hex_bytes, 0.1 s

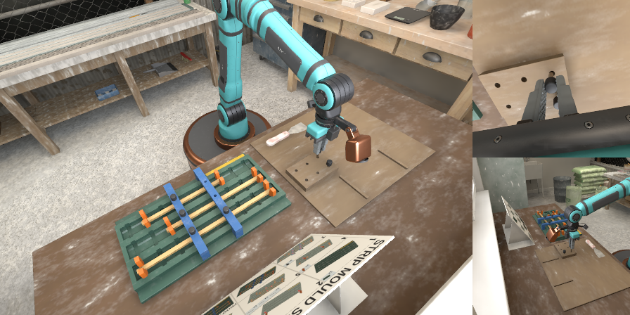R 230 620 580, 0 100 0, 84 0 54, 16. Base. Camera 695, -7 74 67, 100 9 0

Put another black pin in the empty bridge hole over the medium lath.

8247047A7800800800FFB800800800
